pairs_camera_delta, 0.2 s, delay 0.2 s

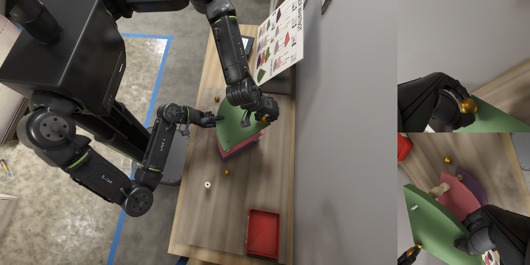R 85 -51 765, 98 -17 -5, 11 33 94, 7, tips 13 30 105, 21 49 105, 5 49 105, -9 36 47, -18 35 42. L 232 -48 717, 9 33 94, -100 6 7, 23, tips 11 -20 104, 20 -56 105, 6 -55 105, -8 -33 49, -18 -33 45. Base. Camera 941, -8 -34 -94

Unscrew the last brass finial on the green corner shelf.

R: position x=-1 y=-1 z=+0 grip=-7 thumb thumb_x=+2 thumb_y=+19 thumb_z=-8 index index_x=-2 index_y=-9 index_z=-4 middle middle_x=+0 middle_y=-9 middle_z=-4 ring ring_x=+0 ring_y=+0 ring_z=+0 little little_x=+0 little_y=+0 little_z=+0 | L: position x=-3 y=-2 z=+1 rotation rx=+4.6 ry=+18.3 rz=+52.4 grip=+16 thumb thumb_x=+1 thumb_y=+7 thumb_z=+0 index index_x=+0 index_y=-11 index_z=+0 middle middle_x=+0 middle_y=-9 middle_z=+0 ring ring_x=+0 ring_y=+0 ring_z=+3 little little_x=+0 little_y=+0 little_z=+3 | base forward=+0 left=+0 turn_left=+0.0
